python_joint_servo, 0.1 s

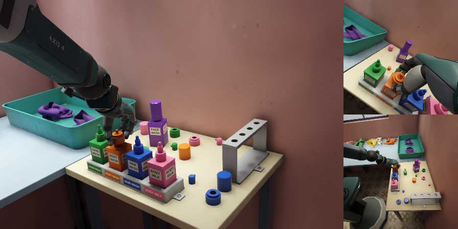R joints -24 4 122 13 26, 509 230 919, 0 29 -96, 100 6 2, 35, tips 15 22 125, 24 72 126, 6 72 125. Torso joints 469. Base. Camera 7 -395 1269, 71 61 -35, 63 -78 -7
arm.servo_j([-0.418, 0.065, 2.130, 0.232, 0.454])
arm.gripper.move(0.035)
arm.move_thumb(0.015, 0.022, 0.125)
arm.move_index(0.024, 0.072, 0.126)
arm.move_middle(0.006, 0.072, 0.125)
torso.move(0.469)
base.move(0.000, 0.000, 0.000)

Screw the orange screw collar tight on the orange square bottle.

arm.servo_j([-0.448, 0.097, 2.043, 0.345, -0.011])
arm.gripper.move(0.038)
arm.move_thumb(0.014, 0.020, 0.125)
arm.move_index(0.024, 0.074, 0.126)
arm.move_middle(0.006, 0.074, 0.125)
